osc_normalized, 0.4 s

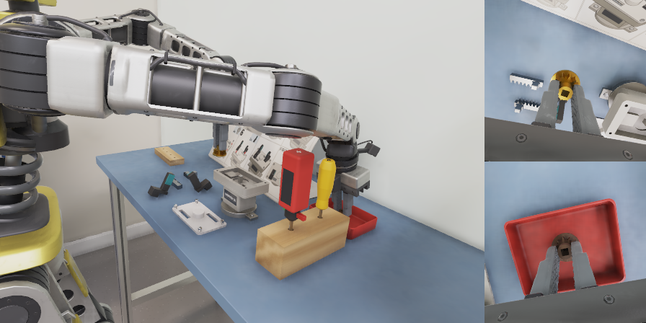R 627 -201 886, 26 3 -97, 12 -99 0, 17. L 460 119 969, 1 0 -100, 15 -99 0, 17. Base. Camera 46 -682 1256, 49 80 -35, 86 -50 6

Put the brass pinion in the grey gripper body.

[-0.003, 0.002, -0.008, -0.001, -0.001, -0.009, 0.46, -0.073, -0.525, 0.099, -0.001, 0.010, 0.056, 1.00, 0.000, 0.000, 0.000]
